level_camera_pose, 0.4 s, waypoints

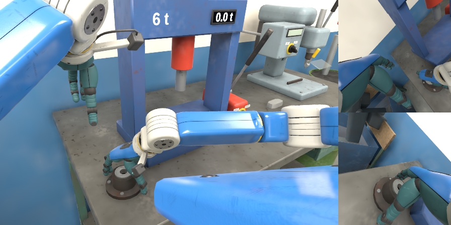R -104 463 474, -1 100 1, -85 -2 53, 96, tips 15 -18 119, 21 109 122, 4 110 123. L -159 218 426, 0 100 0, 48 0 -88, 96, tips 15 12 123, 21 -106 124, 4 -106 125. Camera 1331, 2 47 88, 100 -4 0
R474616369499600501415498553096t500500500i500500500m500500500 L460554357500600500548500412096t500500500i500500500m500500500

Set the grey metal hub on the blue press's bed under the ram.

R474617369498600501416498554092t500517505i500489503m500493501
